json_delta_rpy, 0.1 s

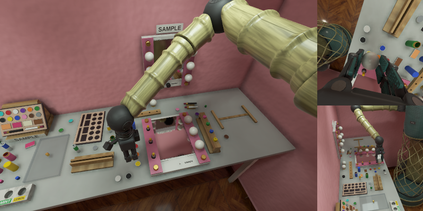R 566 -151 944, 0 0 -100, 83 -56 0, 44. Camera 284 7 1541, 43 -55 -72, -79 -61 0

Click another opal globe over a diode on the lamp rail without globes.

{"arm": {"position": {"x": -13.0, "y": -19.7, "z": -0.5}, "grip": 0.31}}
